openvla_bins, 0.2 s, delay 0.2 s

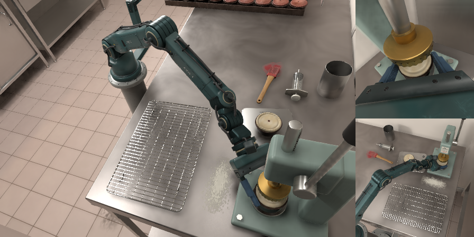R 244 196 653, 44 88 -19, -90 41 -15, 83. Camera 736, -15 -61 -78

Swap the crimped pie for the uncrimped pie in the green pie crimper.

129 130 130 128 128 128 178
